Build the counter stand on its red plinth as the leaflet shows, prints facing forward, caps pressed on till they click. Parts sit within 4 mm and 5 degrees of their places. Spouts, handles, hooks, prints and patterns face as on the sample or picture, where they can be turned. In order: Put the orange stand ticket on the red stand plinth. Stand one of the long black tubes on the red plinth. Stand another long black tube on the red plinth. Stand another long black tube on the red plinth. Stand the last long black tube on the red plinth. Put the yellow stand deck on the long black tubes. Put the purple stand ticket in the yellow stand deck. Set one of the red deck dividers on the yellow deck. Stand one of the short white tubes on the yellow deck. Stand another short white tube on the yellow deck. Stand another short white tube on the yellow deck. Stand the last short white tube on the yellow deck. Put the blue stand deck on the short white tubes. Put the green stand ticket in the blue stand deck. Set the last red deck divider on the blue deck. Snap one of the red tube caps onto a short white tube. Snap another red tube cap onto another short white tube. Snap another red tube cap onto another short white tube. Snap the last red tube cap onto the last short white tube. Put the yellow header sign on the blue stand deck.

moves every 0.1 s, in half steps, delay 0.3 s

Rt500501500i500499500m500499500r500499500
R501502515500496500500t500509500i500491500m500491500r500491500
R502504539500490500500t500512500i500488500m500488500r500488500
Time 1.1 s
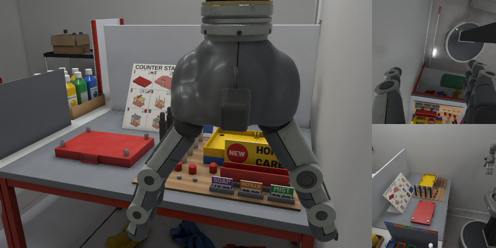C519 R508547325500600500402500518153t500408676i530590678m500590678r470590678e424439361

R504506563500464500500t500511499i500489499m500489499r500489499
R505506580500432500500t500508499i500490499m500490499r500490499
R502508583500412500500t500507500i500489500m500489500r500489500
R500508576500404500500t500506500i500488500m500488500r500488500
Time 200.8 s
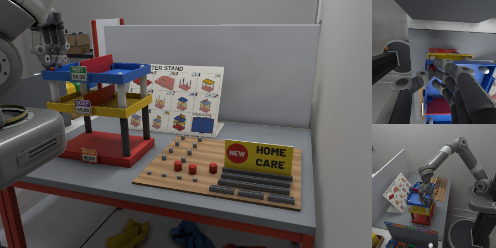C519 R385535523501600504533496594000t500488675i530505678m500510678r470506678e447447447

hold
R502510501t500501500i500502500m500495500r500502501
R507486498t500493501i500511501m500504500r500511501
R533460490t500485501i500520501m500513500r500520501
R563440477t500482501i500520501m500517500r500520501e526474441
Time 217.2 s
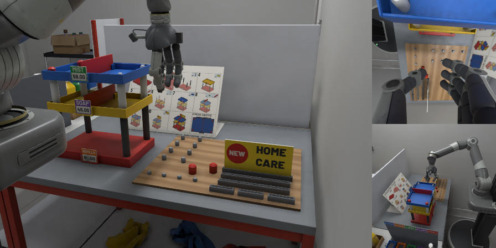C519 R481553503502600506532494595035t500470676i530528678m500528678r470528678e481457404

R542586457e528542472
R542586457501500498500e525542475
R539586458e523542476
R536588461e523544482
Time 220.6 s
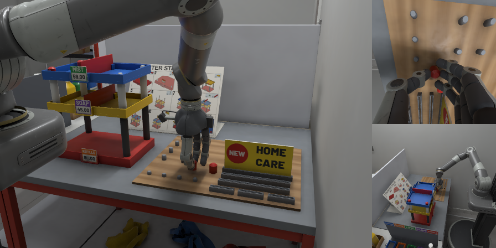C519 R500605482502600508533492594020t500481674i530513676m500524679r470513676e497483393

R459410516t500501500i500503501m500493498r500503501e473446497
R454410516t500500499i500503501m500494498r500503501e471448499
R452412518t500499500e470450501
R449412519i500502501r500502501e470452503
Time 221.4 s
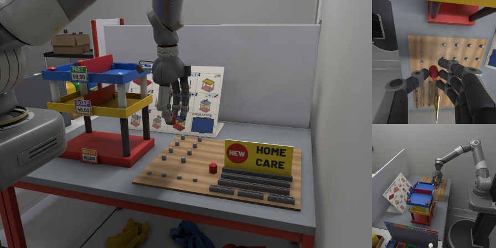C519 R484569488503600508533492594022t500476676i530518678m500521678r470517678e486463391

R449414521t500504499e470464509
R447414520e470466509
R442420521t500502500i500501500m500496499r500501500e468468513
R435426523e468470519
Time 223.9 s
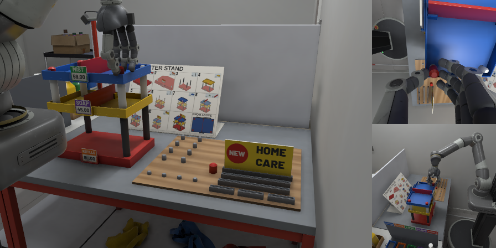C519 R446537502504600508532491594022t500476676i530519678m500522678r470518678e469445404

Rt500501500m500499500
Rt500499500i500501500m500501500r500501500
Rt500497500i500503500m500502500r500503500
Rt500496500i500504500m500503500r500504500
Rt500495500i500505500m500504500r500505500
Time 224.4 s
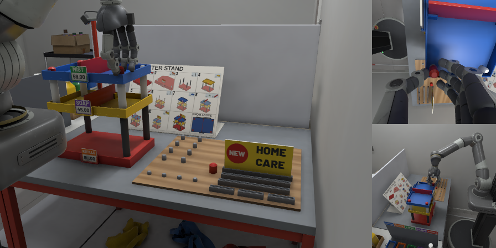C519 R446537502504600508532491594023t500476676i530519678m500522679r470518678e469445404

Rt500495500
Rt500495500
R500498500t500497500
R499488502495500503500t500500501i500502500r500502500
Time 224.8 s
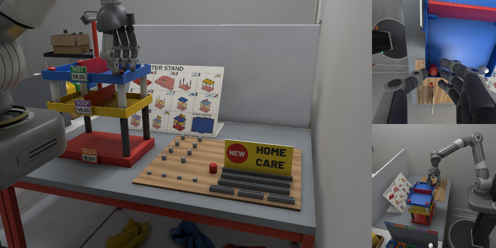C519 R446537502504600508532491594030t500473676i530523678m500526679r470523678e469445404

R501478503490500505500t500502500m500499499
R501484503
hold
hold
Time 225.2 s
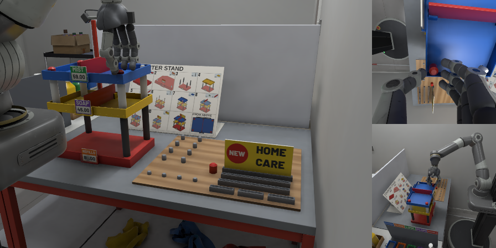C519 R446534502502600505532495595033t500471676i530525678m500527678r470525678e469445405

hold
Rt500504500i500496500m500496500r500496500
Rt500505500i500495500r500495500
Rt500505500m500496500
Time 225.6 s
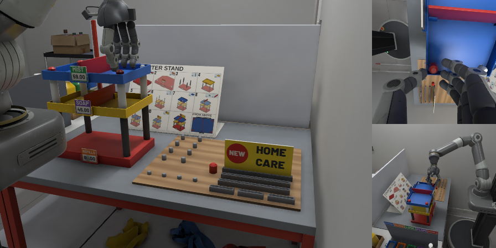C519 R446534502501600504532496595031t500471676i530526678m500526678r470526678e469444406

Rt500505500i500495500m500496500r500495500
Rt500505500i500495500m500496500r500495500
Rt500505500i500495500m500496500r500495500
Rt500505500i500495500m500496500r500495500
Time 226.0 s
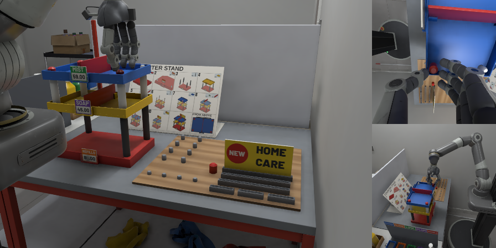C519 R446534502501600504532496595021t500477676i530521678m500521678r470521678e469444406

Rt500505500i500495500m500496500r500495500
Rt500505500i500495500m500496500r500495500
Rt500505500i500495500m500496500r500495500
Rt500505500i500495500m500496500r500495500
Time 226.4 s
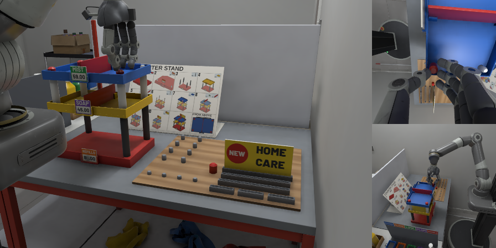C519 R446534502501600504532496595012t500482676i530516678m500517678r470515678e469444406

Rt500505500i500495500m500495500r500495500
Rt500505500m500495500
R500512500t500503500m500495500
R502524501t500504498i500498499m500498499r500498499
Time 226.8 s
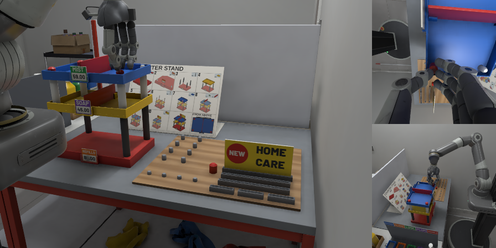C519 R446534502501600504532496595002t500487676i530510678m500512678r470509678e469444406

R501530503t500507497i500496499m500496498r500496499e513514511
R502538501497502501500t500505498i500497499m500496499r500497499
R502538501m500495499
hold
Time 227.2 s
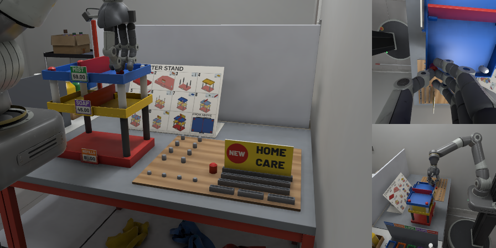C519 R446535502501600504532495595000t500491675i530506678m500512678r470506678e470445407

hold
hold
R504512501t500502500i500502500m500496500r500502500
R508490501t500492501i500511501m500504501r500511501
R535472495500498500500t500483501i500520501m500513501r500520501
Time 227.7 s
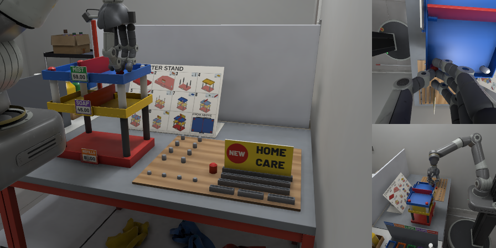C519 R446536502501600504533496594000t500491675i530504677m500513677r470504677e470446407

R564466485500494500500t500480501i500520501m500516500r500520501e506500468
R582496481500490500500i500514500r500515500e521514469
R589534481500486500500e532524473
R582558481502484501500m500502500e535532476
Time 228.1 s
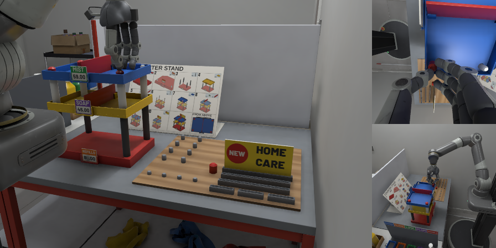C519 R451532501501600503532497595015t500481676i530518678m500520678r470517678e470445403

R575570478503484499500r500501500e536536480
R570574481501482498500e537538485
R569576483501482498500e536540487
R568578480503484499500e533542484
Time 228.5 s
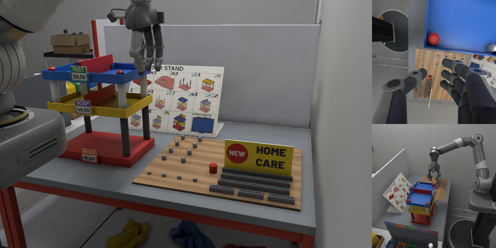C519 R470540497500600504521496598035t500470676i530527678m500528678r470528678e477452397

R566578478503482499500e533544484
R566576480503482499500e532544487
R567576482503484499500e529546489
R568576480503484499500e529548489
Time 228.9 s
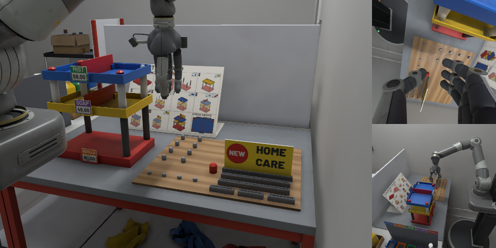C519 R485557492499600505508495600035t500470676i530528678m500528678r470528678e485462394

R568576480503482499500e528550491
R567578482503482499500e526550492
R563580481501484498500e525552494
R557582481501486498500e524554497
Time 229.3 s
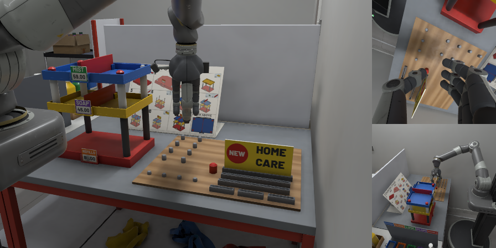C519 R500574488498600506494494600035t500470676i530528678m500528678r470528678e492473391

R549582485503490499500e521552501
R532568492e516544503
R516548497e509530503
R504524499e504512501
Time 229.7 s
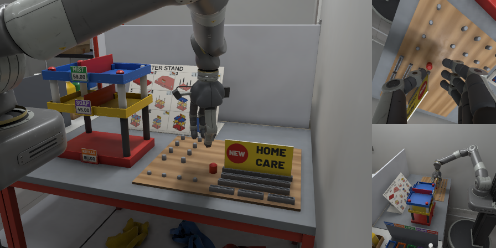C519 R514593484498600507482493598035t500470676i530528678m500528678r470528678e497485391

Re501502503
hold
hold
hold
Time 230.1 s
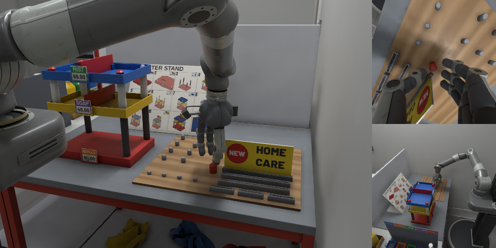C519 R517602483498600508481492598035t500470676i530528678m500528678r470528678e499489392

R498516499501498498500
R496534499
R497538501
R500534500e507524504
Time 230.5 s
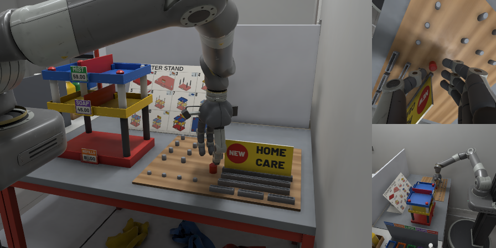C519 R517603483499600508481492598035t500470676i530528678m500528678r470528678e499490392

R500520500e504518499
hold
hold
hold
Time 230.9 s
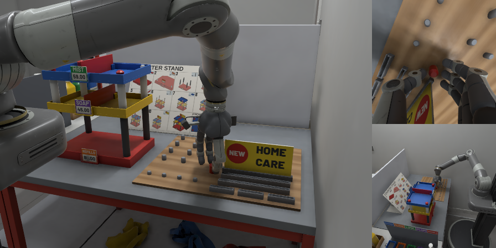C519 R517610483499600508480492598035t500470676i530528678m500528678r470528678e500494393

Rt500505500i500496500m500496500r500496500
Rt500506500m500495500
Rt500506500i500496500r500496500
Rt500505500i500496500m500495500r500496500
Rt500501499i500499500m500500501r500499500
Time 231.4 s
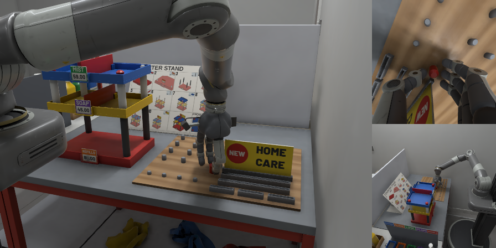C519 R517610483499600508480492598029t500473676i530525678m500525678r470525678e500494393

Rt500505499i500498500m500498500r500498500
Rt500510496i500496499m500495498r500496499
Rt500515495i500494498m500492497r500494498
R498498499t500512495
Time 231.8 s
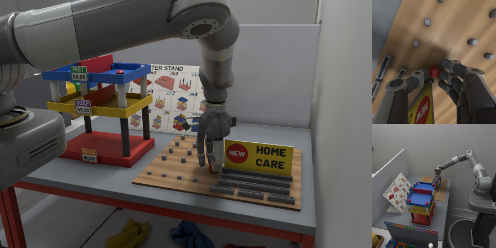C519 R517610483499600508480492598023t500477676i530522678m500523679r470523678e500494393

R498482499t500510497i500496499m500489497r500496499
R499462502t500507498i500498500r500498500
R497446509t500505498
R490434518500502500500t500504499i500501501m500490498r500501501e490466505
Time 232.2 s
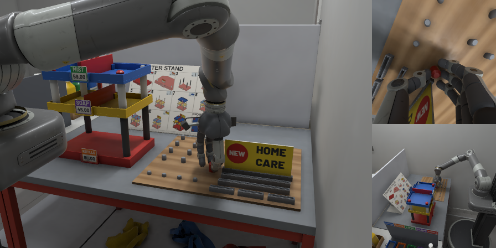C519 R517609483499600508480492598020t500482674i530517676m500525679r470517676e500493392

R477424532500508500500t500502500i500502501m500492498r500502501e487460515
R465418543498512499500t500501500i500503501m500493498r500503501e484456522
R454418548497512501500t500501500i500503501m500494498r500503501
R452420549499514502500t500501500
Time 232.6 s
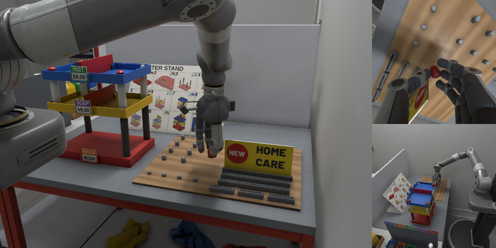C519 R514594487499600508483492598021t500481675i530516677m500525679r470517677e497485393

R452422549500516500500t500500499i500502501m500495499r500502501
R448424548500516500500t500500499i500502500r500502500e478462533
R448424550500516500500m500496499e480468534
R449424551499516502500t500501500m500496499
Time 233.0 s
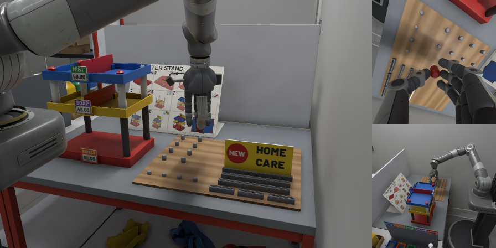C519 R504576498500600507494493600022t500479676i530519678m500524678r470520678e493474400

R449424551499516502500t500504499i500499500m500495499r500499500
R446424549500516500500t500508498i500497499m500493498r500497499
R446424549500516500500t500511497i500496499m500492498r500496499e470468539
R448424550500516500500t500509497e472474541
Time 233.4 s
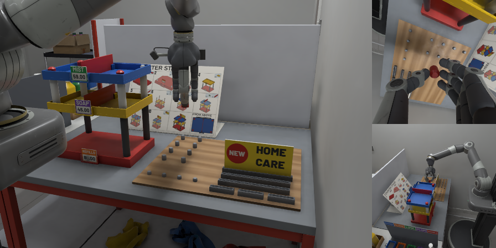C519 R493559509501600507507493600022t500478676i530520678m500523678r470521678e487466409

R448428550500516500500t500505498i500499500m500493498r500499500e469474542
R443430551500516500500t500502499i500501500m500493498r500501500
R436434552500516500500t500501500i500502501m500494498r500502501
R433442556500516500500t500501500
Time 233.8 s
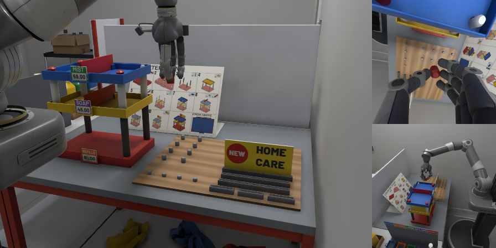C519 R481542520502600507519493598020t500481675i530517677m500524679r470517677e480459418

R430454557502512501500t500501500i500502501m500495499r500502501e466492556
R433470556502508501500m500496499e471502556
R453500541t500501500i500502500r500502500e484508543
R476522522e498512525
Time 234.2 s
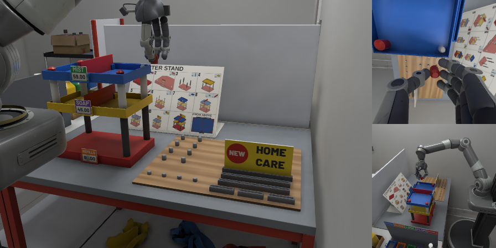C519 R466529533503600507530493595021t500479676i530519678m500523679r470519678e472455430

R492520506
Rm500497499
R500500500
hold
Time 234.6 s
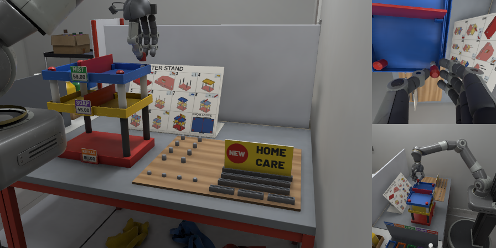C519 R459531539503600507532493594022t500478676i530521678m500523679r470521678e470457436

Rt500501499
hold
hold
Rt500502499m500497499
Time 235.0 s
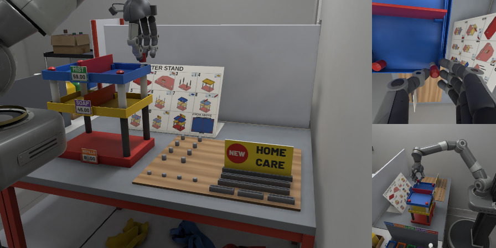C519 R459531539503600507532492594022t500478676i530521678m500523679r470521678e470457436

R500502500t500505499i500499500m500495499r500499500
R499512497497502501500t500506498i500498499r500498499
R499524497496502501500
R498530499t500504499i500499500r500499500
R500526500t500503499
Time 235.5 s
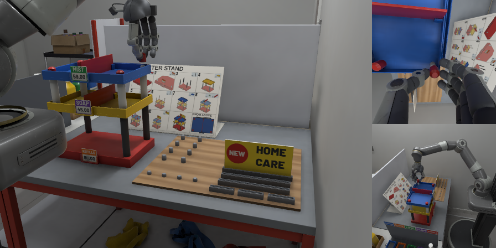C519 R459532539503600507532492594021t500479676i530520678m500523679r470521678e470457436

R500514500m500495498
Rt500502499i500501500r500501500
Rm500496498
Rt500501499m500496499
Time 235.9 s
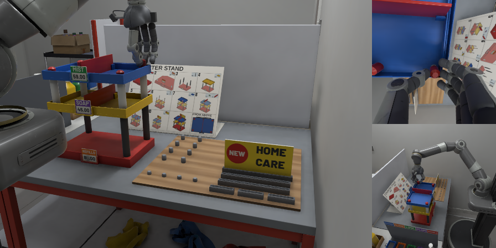C519 R459537539503600505533494594021t500479676i530519677m500524679r470520677e471459438

Rt500501500m500497500
Rt500501500i500501500m500499500
Rt500499500m500501500
Rt500498500i500502500m500502500r500502500
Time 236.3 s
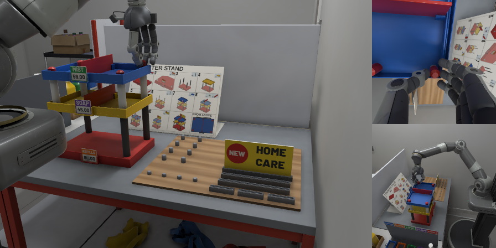C519 R458537539502600505533494594022t500479676i530519677m500524678r470520677e471459437

Rt500497500i500504500m500504500r500504500
Rt500496500i500505500m500504500r500504500
hold
Ri500505501m500500499r500501500
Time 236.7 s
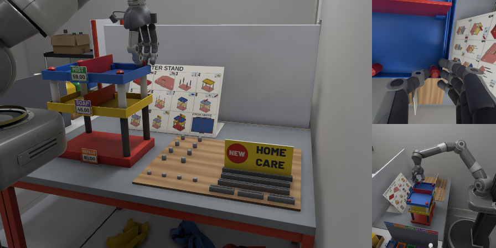C519 R458537539502600505533494594025t500477676i530520677m500525679r470521677e471459437

R500498500m500499500
R501486503497500501500i500504501
R503474505495500503500i500504501
R501482504t500498500i500501501r500501500
